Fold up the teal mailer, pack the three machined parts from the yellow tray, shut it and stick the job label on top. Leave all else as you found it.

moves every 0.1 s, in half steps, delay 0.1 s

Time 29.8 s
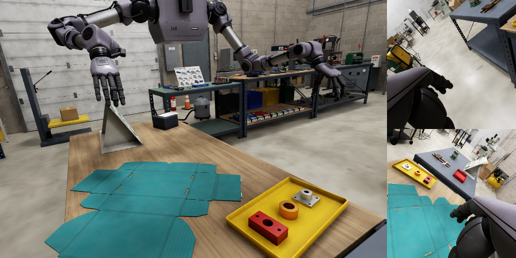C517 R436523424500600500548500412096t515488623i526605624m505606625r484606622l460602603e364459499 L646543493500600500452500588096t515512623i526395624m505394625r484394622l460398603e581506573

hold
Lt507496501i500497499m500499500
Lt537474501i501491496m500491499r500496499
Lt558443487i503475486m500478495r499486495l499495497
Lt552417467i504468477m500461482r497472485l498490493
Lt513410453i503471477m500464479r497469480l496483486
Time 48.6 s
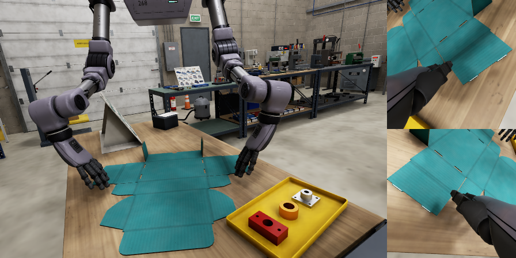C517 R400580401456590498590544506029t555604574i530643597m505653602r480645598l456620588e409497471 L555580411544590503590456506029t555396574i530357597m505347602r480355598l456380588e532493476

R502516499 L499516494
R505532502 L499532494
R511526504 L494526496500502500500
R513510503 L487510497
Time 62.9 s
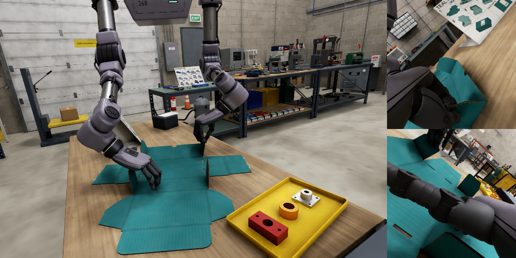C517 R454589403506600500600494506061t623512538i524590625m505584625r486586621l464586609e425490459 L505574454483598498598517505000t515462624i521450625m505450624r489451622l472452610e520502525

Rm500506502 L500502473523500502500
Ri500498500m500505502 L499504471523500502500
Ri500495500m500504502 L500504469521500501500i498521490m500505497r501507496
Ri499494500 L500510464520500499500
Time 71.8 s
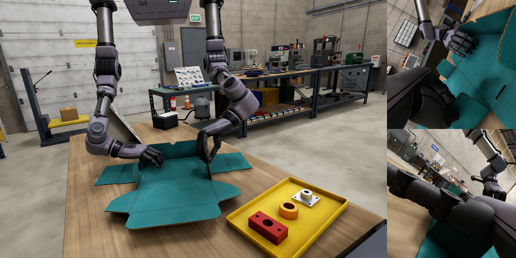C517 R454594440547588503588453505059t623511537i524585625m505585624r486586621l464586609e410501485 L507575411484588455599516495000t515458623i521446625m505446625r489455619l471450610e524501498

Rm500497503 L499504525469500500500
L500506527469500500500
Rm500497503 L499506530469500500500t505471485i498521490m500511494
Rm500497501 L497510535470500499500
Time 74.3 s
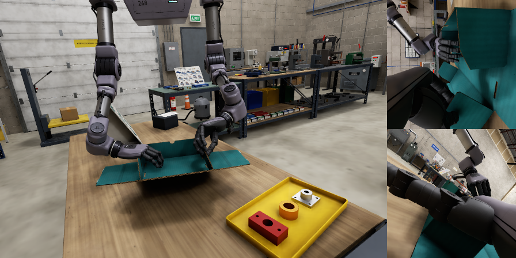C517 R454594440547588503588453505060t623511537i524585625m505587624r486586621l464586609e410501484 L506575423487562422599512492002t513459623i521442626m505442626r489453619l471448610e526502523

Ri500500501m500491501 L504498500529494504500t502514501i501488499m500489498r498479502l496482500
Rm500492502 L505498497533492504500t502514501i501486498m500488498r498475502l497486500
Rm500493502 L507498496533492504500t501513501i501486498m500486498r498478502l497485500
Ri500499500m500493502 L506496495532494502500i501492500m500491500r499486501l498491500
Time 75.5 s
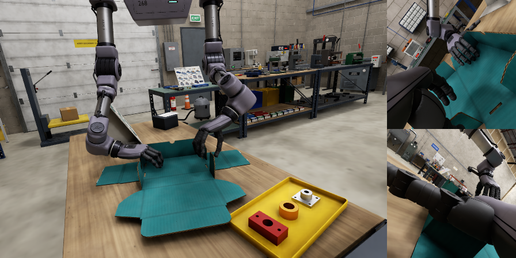C517 R453594440546589502588454505060t623511537i524586625m505587624r486586621l464586609e410501485 L508574422487596476598517514042t515481624i523425625m505424625r487424622l466424610e523502506

Ri500498501m500493502 L504500491531500504500
Ri500497501m500493503 L505500493534500505500
Ri500497500 L505502493534500505500
Rm500493502 L504502491534500505500
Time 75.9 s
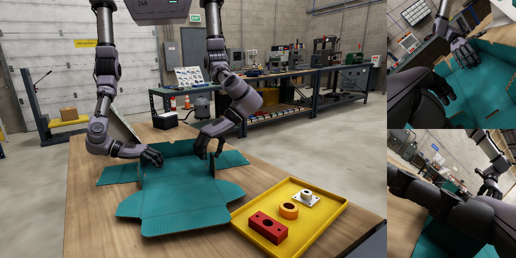C517 R453594440547588502588453505059t623511537i524585626m505587626r486586621l464586609e410501484 L509575420482598503597517518042t515481624i523425625m505424625r487424622l466424610e526499490

L503502492537502506500
L504502491537502506500
L504500494527502504500
Ri500502499m500499499
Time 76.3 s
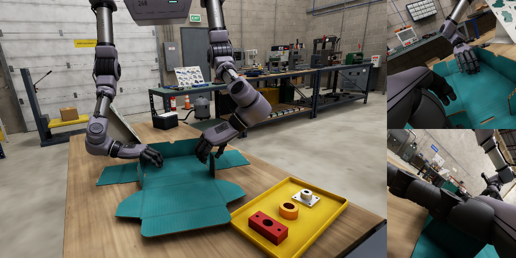C517 R453594440548588502588452505059t623511537i524584626m505586626r486586621l464586609e410501484 L509575419478594526596517521042t515481624i523425625m505424625r487424622l466424610e528493475

Ri500504499m500499498 L502502504504500500500
Ri500505499m500500498 L502502504
Rm500498498
Ri500499500m500496499 L501504497501502497500t500497500i500503500m500503500r500504500l500501500
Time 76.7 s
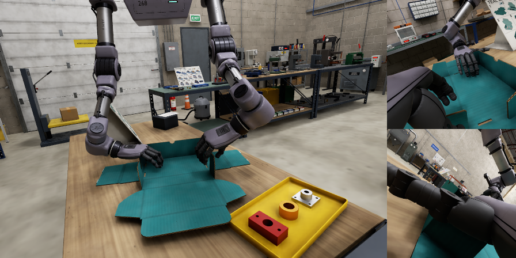C517 R453594440547588502588453505061t623511537i524587625m505587625r486586621l464586609e410501484 L510575419477592532596517522042t515481624i523425625m505424625r487424622l466424610e529490470

Rm500494500 L503508487501504493500t500496500i500504500m500505500r501506500l501503500
Ri500497501m500493502 L504508478503504487500t500496500i500504500m500505500
Rm500493503 L507508479504504487500t500496500i500504500m500505500r501506500e495440424
L507504487504504489500t500497500i500504500m500505500r501506500l501503499e498442434
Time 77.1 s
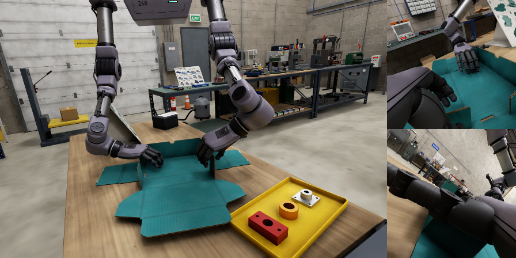C517 R453594440546589502589454505060t623511537i524587625m505587624r486586621l464586609e410501485 L510576417482593533597512520035t515478624i523428625m505429625r487430622l466427610e528486463

Ri500498500m500493503 Lt500497500i500504500m500505500r501506500l501503499e498470470
Ri500499500 L502502504t500496500i500504500m500505500r501506500l501504500
Lt500496500i500504500m500505500r501506500l501505500
Rm500493501 Lt500496500i500504500m500505500r501506500
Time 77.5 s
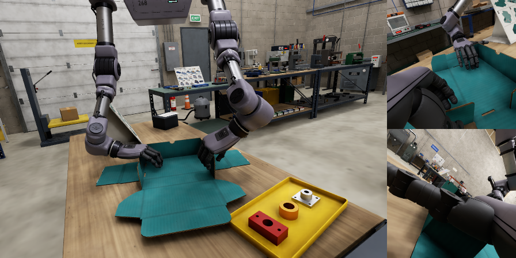C517 R453594440548588502588452505059t623511537i524585626m505586626r486586621l464586609e410500484 L511576415487593535598507519025t515474624i522433625m505435625r488437622l467431609e528478454

Rm500493500 Lt500496500i500504500m500505500r501506499l501505500
Rm500493498 Lt500496500i500504500m500505500r501506499l501504500
Lt500496500i500504500m500505500r501506500l501504500
Rm500494498 Lt500496500i500504500m500505500l501505500
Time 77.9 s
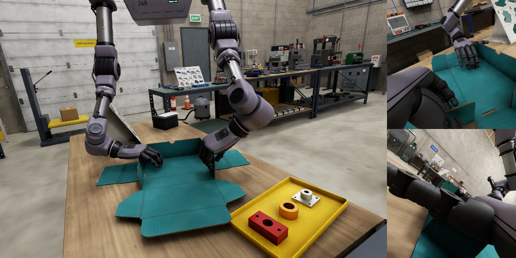C517 R453594440548588502588452505059t623511537i524585626m505586626r486586621l464586609e410500483 L511576415487593535598507519016t515470624i522437625m505441625r488444621l468436609e528478454

Rm500494498 Lt500496500i500504500m500505500r500503500l501505500
L501500502t500496500i500504500m500505500l501505500
Ri500501499m500493499 Lt500495500i500504500m500505500l501505500
Rm500493501 Lt500497500i500505500m500503500r500501500l501505500
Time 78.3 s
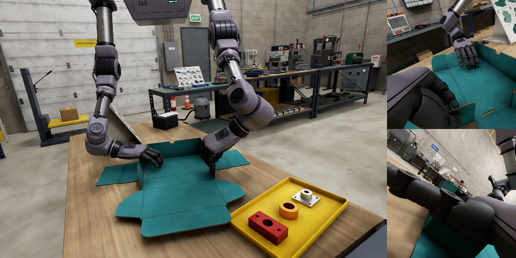C517 R453594440547588502588453505059t623511537i524585626m505586624r486586621l464586609e410500484 L511576415487593535598507519006t515466624i521442625m505447625r489448622l470442609e528478454

Ri500500499m500493502 Lt500501500i500505500l501505500
Rm500493503 Li500505500m500501499
Ri500499501 Lt501487496i500504498m500504498r500502499l501505500
Ri500500501m500494503 Lt503474490i499509495m500507496r500504498
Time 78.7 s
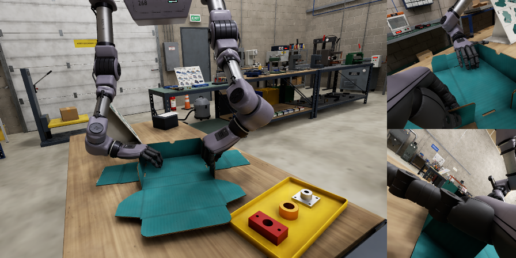C517 R453594440547588502588453505059t623511537i524586625m505585625r486586621l464586609e410500484 L511576415487593535598507519002t515466625i521448625m505449626r489449622l471448609e528478454

Lt505464483i499514492m500510495r500506497
Rm500495502 Lm500511494
Rm500495500 L503504501495500498500t505468484m500512493
Rm500495499 L503502505487500497500
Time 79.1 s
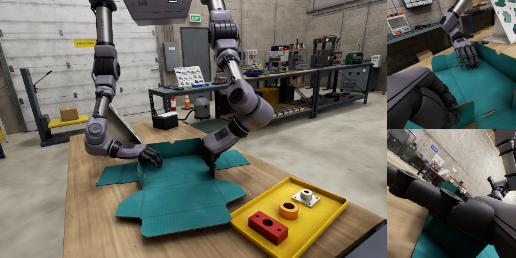C517 R453594440548588502587452505059t623511537i524586626m505586626r486586621l464586609e410500483 L511576415487593535598507518000t515461624i521449624m505449626r489448622l472451609e527481458

Rm500495498 L503500514484500499500m500513493
Rm500495498 L503498519480498496500
Rm500495498 L502498526473498496500
Rm500495499 L500498531469500496500
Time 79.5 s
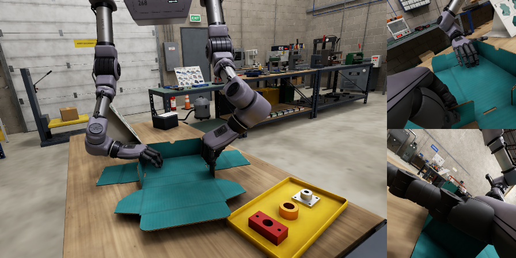C517 R453594440547588502588453505059t623511537i524586626m505586625r486586621l464586609e410500483 L511576416489596524598507518000t515461624i521449624m505449626r489448622l472451609e525491472

Ri500499500m500494500 L501498529471500496500
Rm500494502 L498502523476498496500
Rm500494503 L499504521480498496500
Ri500498500m500493503 L500504522482500496500
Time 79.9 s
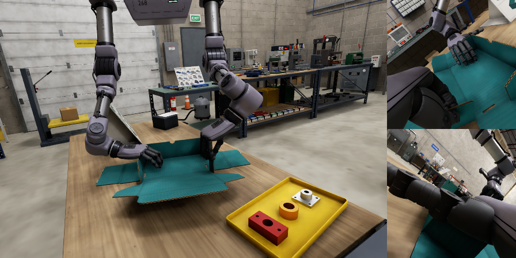C517 R453594440547588502588453505059t623511537i524586625m505586624r486586621l464586609e410500484 L510575420492600503598508516000t515461624i521449624m505449626r489448622l472451609e522499491

L502504521480500496500
Ri500500499m500494502 L500506522480500496500
Ri500501500 L501506524480500496500
Rm500495501 L501508524481498498500
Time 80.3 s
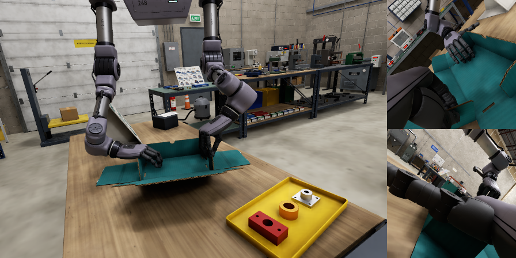C517 R453594440548588502588452505058t623511537i524584625m505585626r486586621l464586609e410500483 L510574422494599488599507515000t514461624i521449624m505449626r489448622l472451609e520501502

Rm500495500 L501508524481498498500t505469485r501508496
Rm500495499 L501510524480500496500
L500510522480500496500
Rm500496499 L499512525480500496500
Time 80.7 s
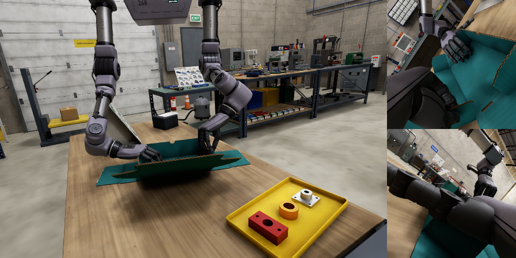C517 R453594439548588502588452505059t623511537i524585625m505585625r486586621l464586609e410500483 L510574425497596472599507514000t514461624i521449624m505449626r489448622l472451609e518502513

L499512525480500496500
L498514523481498498500
Rm500496501 L498514523481498498500
Rm500496502 L500514522482500496500
